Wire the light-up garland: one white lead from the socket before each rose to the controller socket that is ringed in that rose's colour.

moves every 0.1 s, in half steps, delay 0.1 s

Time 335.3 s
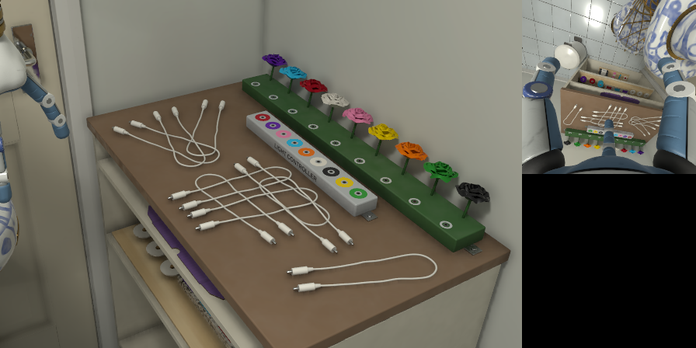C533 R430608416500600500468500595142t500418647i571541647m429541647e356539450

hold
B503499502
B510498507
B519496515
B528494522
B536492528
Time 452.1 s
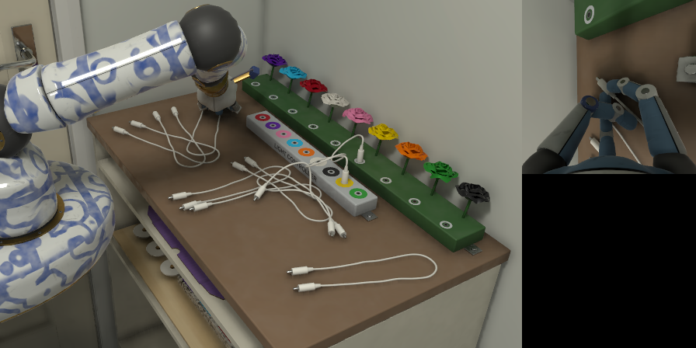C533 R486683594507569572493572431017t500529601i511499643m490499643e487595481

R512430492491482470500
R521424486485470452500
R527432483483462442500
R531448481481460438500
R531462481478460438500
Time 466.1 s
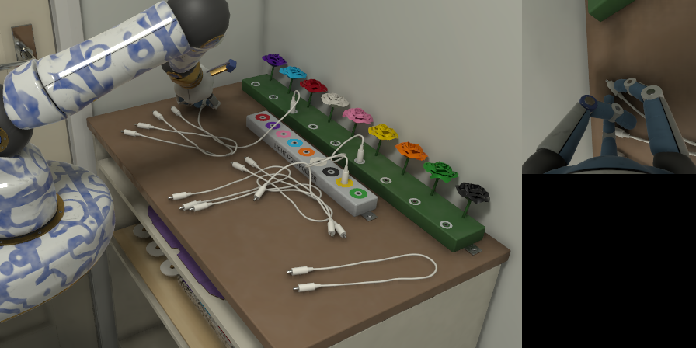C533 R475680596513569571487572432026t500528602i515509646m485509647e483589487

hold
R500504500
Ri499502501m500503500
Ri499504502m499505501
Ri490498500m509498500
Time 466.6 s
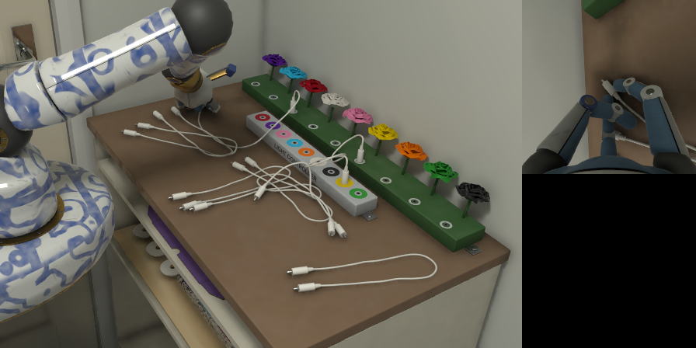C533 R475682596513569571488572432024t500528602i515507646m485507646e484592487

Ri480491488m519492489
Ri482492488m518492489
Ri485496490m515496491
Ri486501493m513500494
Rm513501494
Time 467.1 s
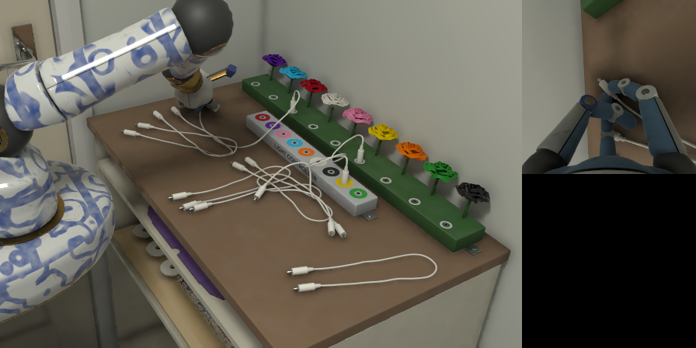C533 R475682596513569571487572432017t500528602i510501644m489502644e484592487

hold
hold
hold
hold
Ri481492487m519493488
Rm520492487
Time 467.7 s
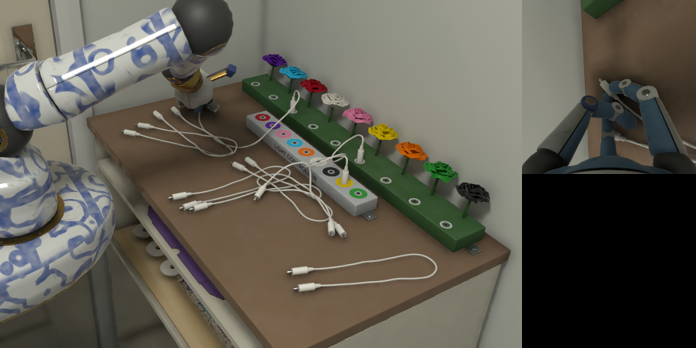C533 R475682596513569571487572432018t500528602i510503644m488503645e484592487

hold
Ri481498489m519497489
Rm518499490
hold
Rt500500499i482499490
hold
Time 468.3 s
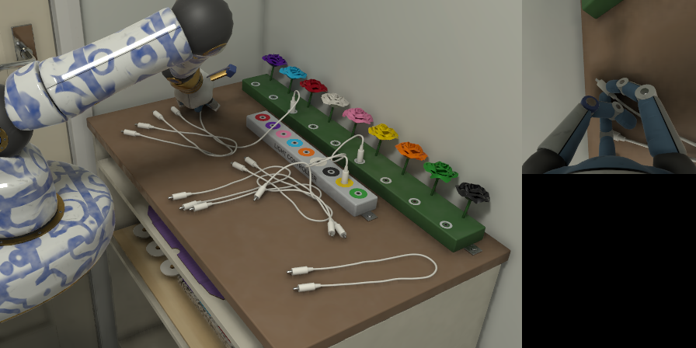C533 R475682596513569571487572432017t500528602i510498642m489499643e484592487

hold
R501474498498496496500
R504448495497492487500
R510428485491480470500
R519424477487470453500
R521434474480462442500
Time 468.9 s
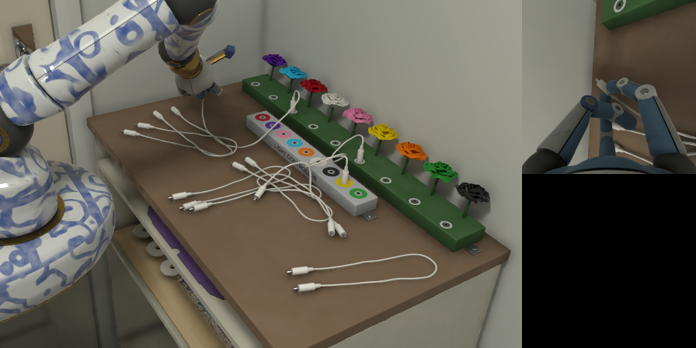C533 R477671594517570569505570428017t500528601i510498642m489499643e478580487

R523452472477460440500
R525464472475458439500
R527472470474458440500
R525478472471458440500
R524482473470458442500
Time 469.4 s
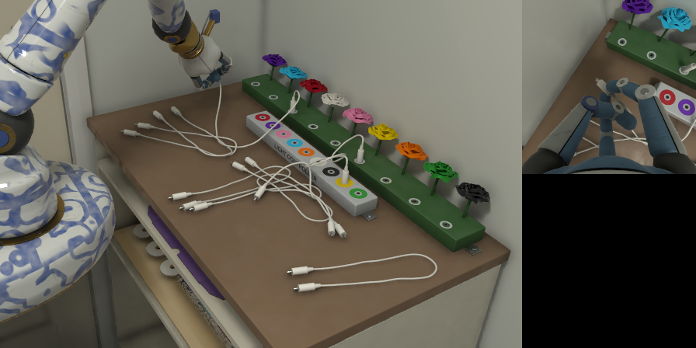C533 R484660586530572563562535430017t500528601i510498642m489499643e457559490

R525484472467460442500
R527488470466460444500
R525490472464460445500
R528492471462460446500
R530494473460460447500
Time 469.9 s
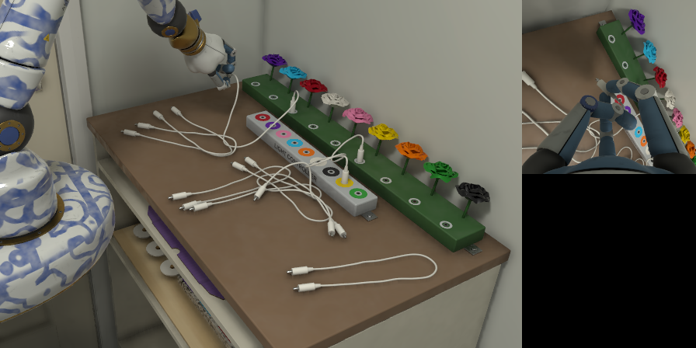C533 R491657579544571554588477458017t500528601i510498642m489499643e442552494

R530498476459460449500e471500517
R533504475456460449500
R539510477455460451500
R545520485454462452500
R553534492455466453500
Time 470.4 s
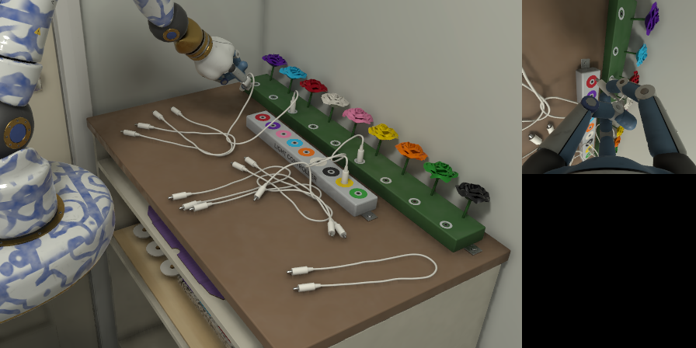C533 R500657572557568546573433508017t500528601i510498642m489499643e434552499

R546538501470476468500
R533536506484488485500
R519522505494496495500
hold
hold
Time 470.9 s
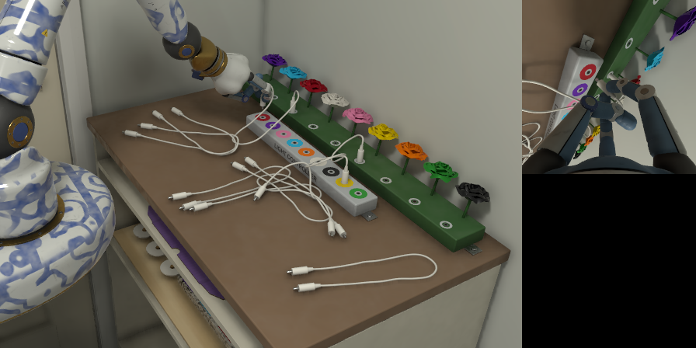C533 R510665572563565542556424533017t500528601i510498642m489499643e437559509

hold
R500506500
R500512497503502500500
R501516496
R503516497
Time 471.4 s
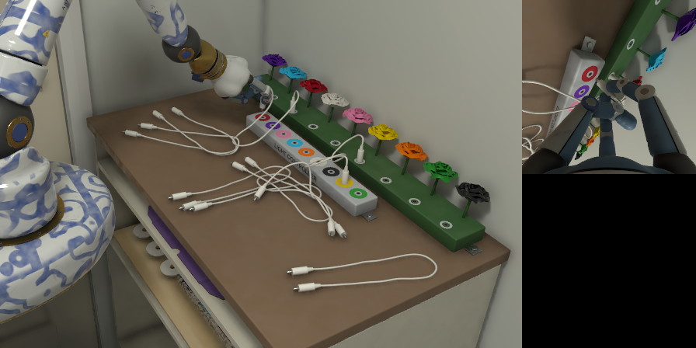C533 R509666572564565542556424532017t500528601i510498642m489499643e438560509

R500516500
R500516500
R498514499
R498510499
R498508499
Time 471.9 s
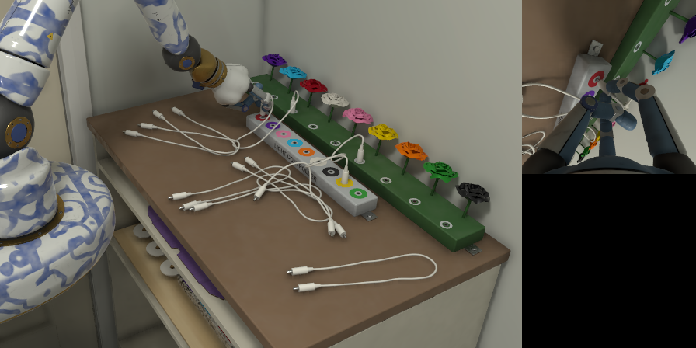C533 R510670572564564542556424532017t500528601i510498642m489500643e440562511

R498510499
R498512499
R498512499
R498512499
hold
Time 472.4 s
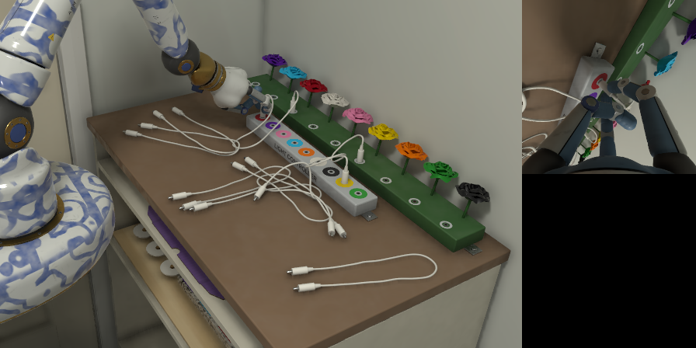C533 R509672571564564542556423531017t500528601i510500643m489502643e441563511

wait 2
R500506500
R500508500
R498510499
hold
R500508500
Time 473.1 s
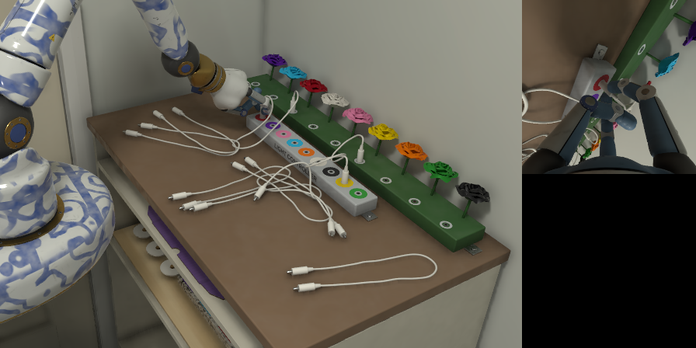C533 R509673571564564542556423531017t500528601i510500643m489502643e442563512

hold
hold
R500508500
R498510499
R498512499
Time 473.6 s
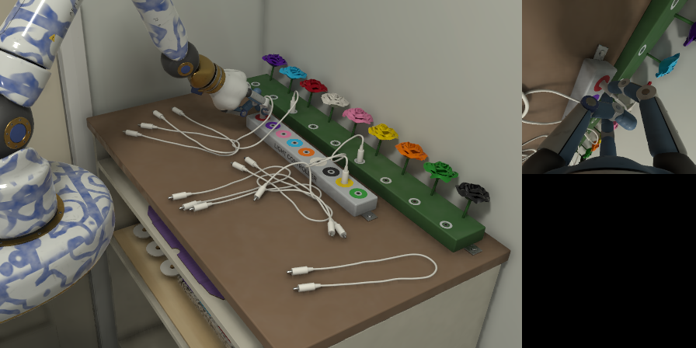C533 R509673571564564542556423531017t500528601i510501643m489503643e442563512

R498512499
hold
hold
hold
Rt500500501i499501498m500501498
Rt500500499i509505499m491505499
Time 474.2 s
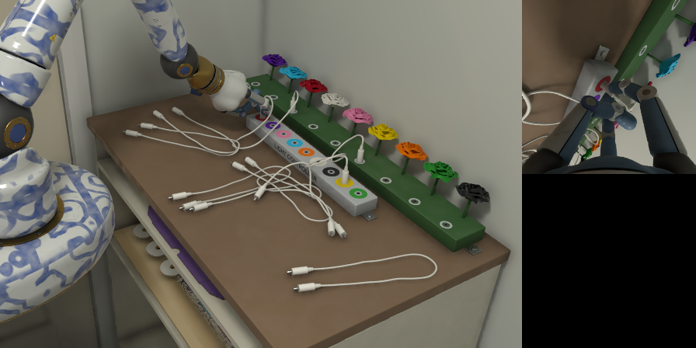C533 R509673571564564542556423531017t500528601i510502643m489504644e442564512

Rm491505498
Ri509505498m490504498
R501500498t500500501i504504502m497502502
Ri499502503m503499503
Ri495500503m507498502
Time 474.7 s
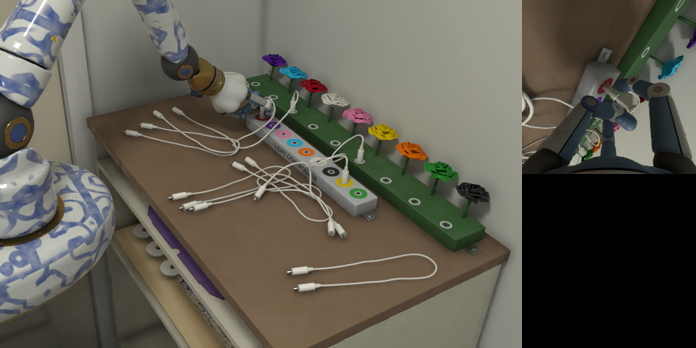C533 R509675571564564542556424532032t500528601i519508642m479510642e442564512

Rt500500501i496499503m504499503
Rm502500502
hold
Rm501500501
hold
R498498499
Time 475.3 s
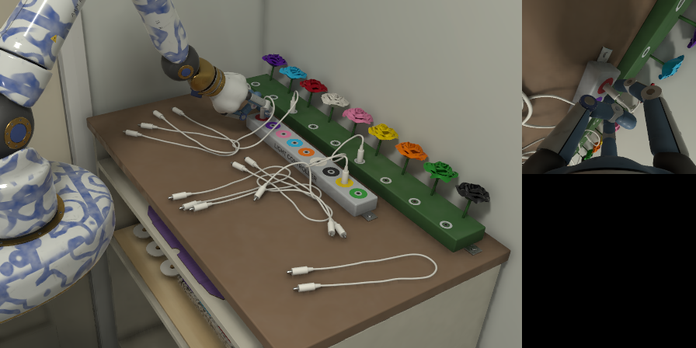C533 R509675571564564542556424532026t500528602i515508646m485509646e443564512

R494492498
R489482494
R485474490
R480470489502502501500
R476462488504504508500
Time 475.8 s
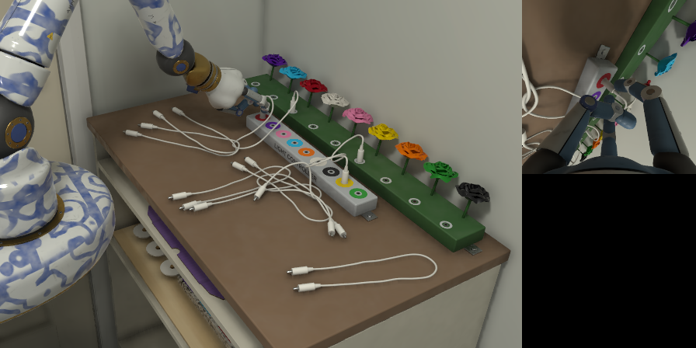C533 R506671570564564542556424531026t500528602i515508646m485509647e440561510

R472454490508506519500
R463456495516512541500
R458462502522520559500
R457474506521524569500
R458482510520526570500
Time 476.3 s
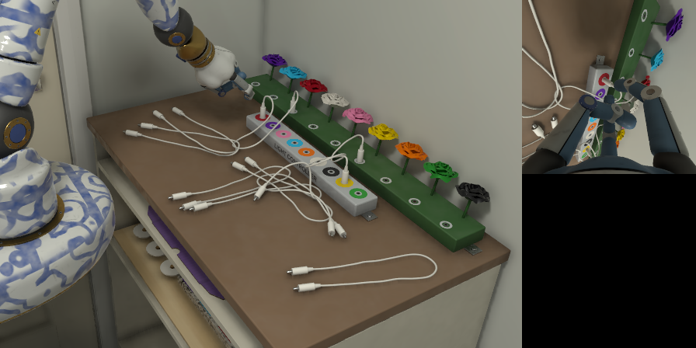C533 R498662568550575544577438517026t500528602i515508646m485509647e435552499

R462490513518528574500
R463494514515530574500
R464500512509530574500
R466504514505530573500
R466508514500530572500
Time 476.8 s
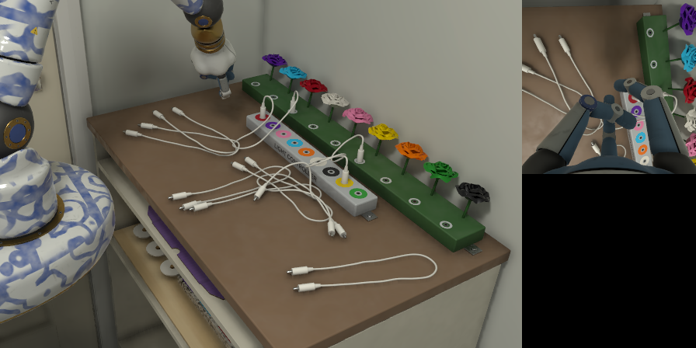C533 R486659572509586550599497487026t500528602i515508646m485509647e436552498

R465512515498530573500
R463520517495528573500
R461530520492526573500
R457546524487524570500
R455560528487522561500
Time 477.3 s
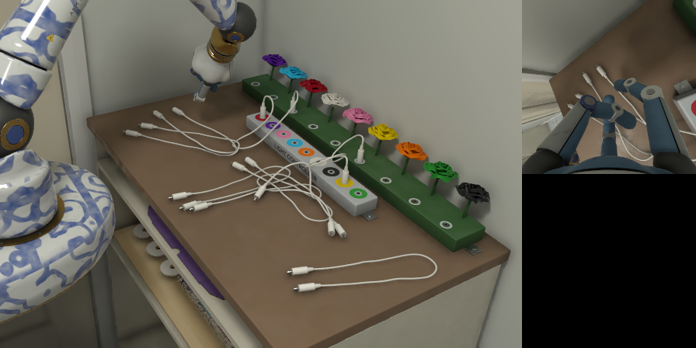C533 R475663576468580551574555462026t500528602i515508646m485509647e447561505

R463560524492514542500
R476548517496506520500
R489526507
hold
R500500500
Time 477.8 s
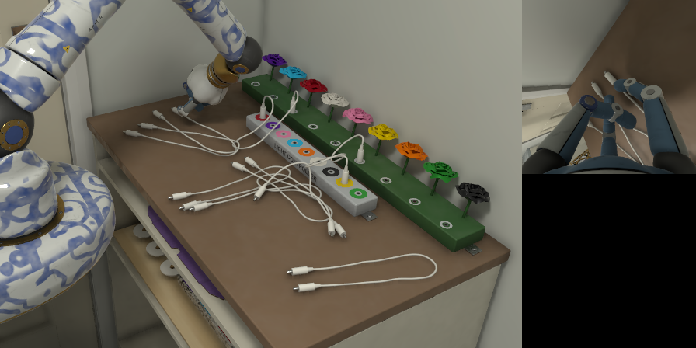C533 R467676582449570550549572451026t500528602i515508646m485509647e455574513

hold
R499500502
R491498508
R483498517
R480502522
R481510520
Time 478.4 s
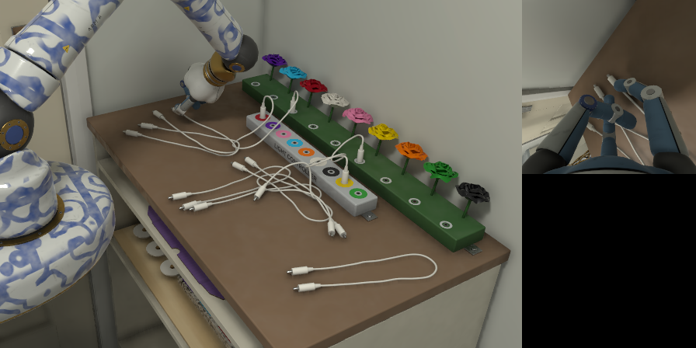C533 R465676584449570551549572451026t500528602i515508646m485509647e454574514

R488520511
R497530503
R501528498
R501520498502500501500
R498510499
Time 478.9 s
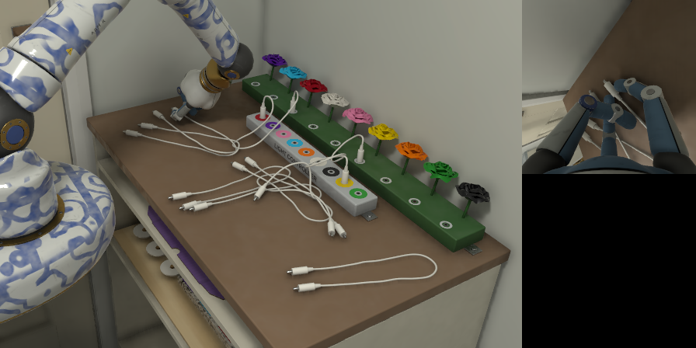C533 R463682586449570551549572451026t500528602i515508646m485509647e455577516

Rm499501500
Ri499503501m499504501
Ri499505501m498506501
Ri499507502m498507502
R500504500i490500500m510499499
Ri481492490m519492490
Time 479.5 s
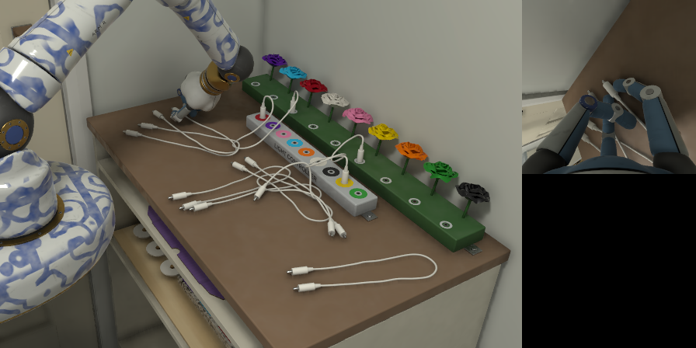C533 R463682586449569551549572451024t500528602i515507646m485507646e455578516

Ri484493490m517492490
Ri486497491m514496491
Ri488501494m513500493
Rm513501494
hold
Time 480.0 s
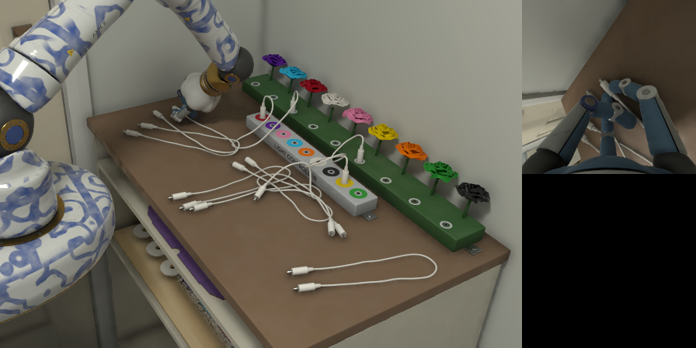C533 R463683586449569551549572451018t500528602i511503644m489503644e456579516

hold
hold
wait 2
Rt500500499i482492488m518491487
Ri480492487m519491487
Ri481493488
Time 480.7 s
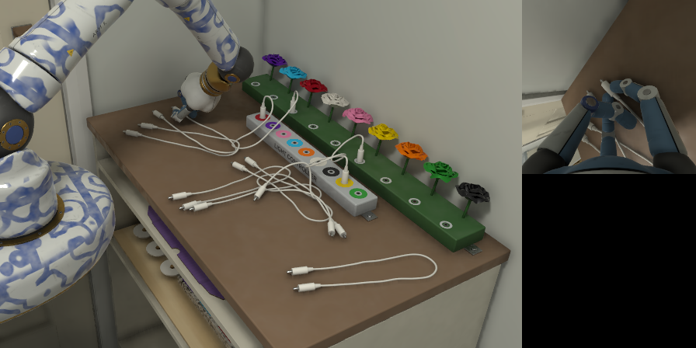C533 R463683586449569551549572451018t500528602i511504645m489504644e456579516

Rt500500501i482498490m518497490
Rm518499490
hold
hold
hold
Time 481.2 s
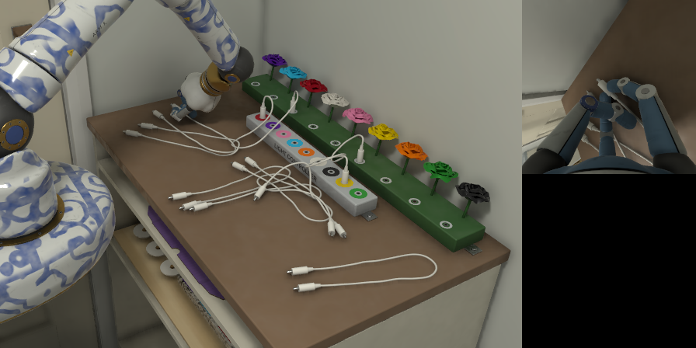C533 R463683586449569551549572451017t500528602i511499643m490499642e456579516

hold
R502474501501498496500
R505446504504496488500
R516422513511488468500e453440482
R529414521514480447500
